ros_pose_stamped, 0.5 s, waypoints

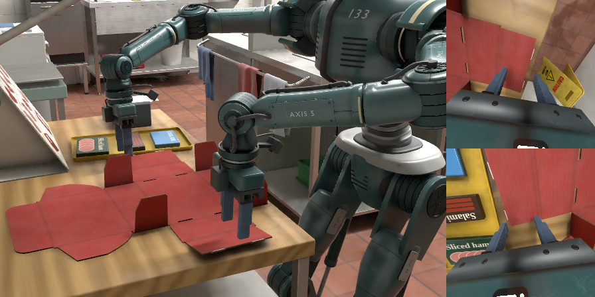R 542 -297 41, 0 10 -99, 3 99 10, 56. L 500 211 56, 0 -7 -100, 4 100 -7, 56. Base. Camera 930 996 523, -43 -84 -34, -89 46 0
right_pose: {position: {x: 0.5424, y: -0.2972, z: 0.0414}, orientation: {x: -0.017, y: -0.999, z: -0.051, w: 0.002}}
right_gripper: {position: 0.0557}
left_pose: {position: {x: 0.5003, y: 0.2105, z: 0.0557}, orientation: {x: 0.019, y: 0.999, z: -0.034, w: 0.003}}
left_gripper: {position: 0.0557}
base: {forward: 0.0000, left: 0.0000, turn_left: 0.000}

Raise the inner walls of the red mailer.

right_pose: {position: {x: 0.5451, y: -0.2935, z: 0.0172}, orientation: {x: -0.017, y: -0.999, z: -0.051, w: 0.000}}
left_pose: {position: {x: 0.5002, y: 0.2217, z: 0.0558}, orientation: {x: 0.019, y: 0.997, z: -0.071, w: 0.002}}
base: {forward: -0.0001, left: -0.0001, turn_left: 0.000}
